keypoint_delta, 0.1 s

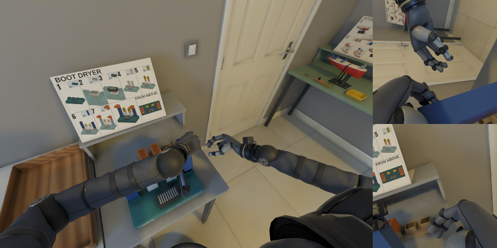R 104 559 381, -81 58 -4, -5 0 100, 28, tips 15 25 125, 24 68 126, 6 68 125, -10 40 66, -22 39 60. L -9 511 362, -33 71 62, -89 -1 -46, 38, tips 18 -22 126, 20 -75 125, 3 -75 125, -10 -40 66, -22 -39 60. Base. Camera 750, 0 73 69, 100 0 0

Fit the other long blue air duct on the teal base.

R500500500501500496500500505t500500500i499500500m500499500r500500500l501500499 L503501500510500505485503490t500481496i500512498m500507498r500500500l500500500 B500500500
